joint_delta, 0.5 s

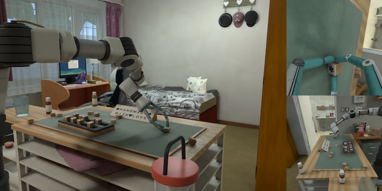R joints 90 18 -123 52 -112 87 -28, 691 -342 26, 11 -73 -68, -40 -66 64, 24, tips 0 -6 200, 6 4 200, -36 21 200. Torso joints 487. Base. Camera -362 -863 398, 84 52 -17, 53 -85 0

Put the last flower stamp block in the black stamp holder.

R500500500500500500500496t500501500i500500500m505497502
